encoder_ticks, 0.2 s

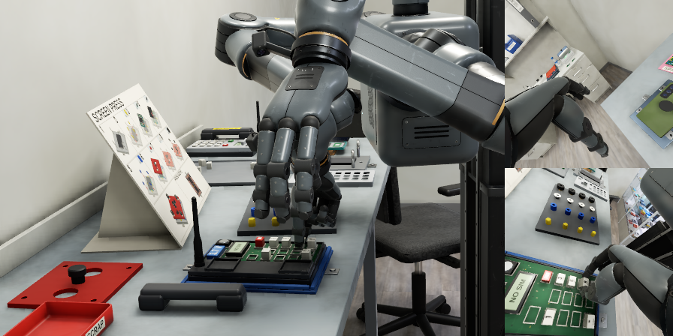R joints 102 3 -87 108 111 -92 -116, 261 127 41, 22 8 -97, -48 -86 -18, 5, tips 16 30 123, 25 60 125, 6 44 69, -13 41 62. L joints -42 61 64 134 53 -105 61, 283 597 248, -2 2 -100, -39 -92 -1, 96, tips 17 13 122, 29 -106 123, 6 -107 125, -18 -107 121. Torso joints 637. Base. Camera 297 1381 460, 4 -97 -23, -100 -2 -6
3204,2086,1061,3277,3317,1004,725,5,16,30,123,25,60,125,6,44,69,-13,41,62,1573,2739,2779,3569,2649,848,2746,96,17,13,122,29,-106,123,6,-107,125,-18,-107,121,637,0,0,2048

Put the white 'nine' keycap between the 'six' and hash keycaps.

3203,2087,1060,3279,3316,1005,726,0,17,33,123,25,57,124,6,43,70,-13,41,62,1573,2739,2779,3570,2649,848,2746,96,17,13,122,29,-106,123,6,-107,125,-18,-107,121,637,0,0,2048
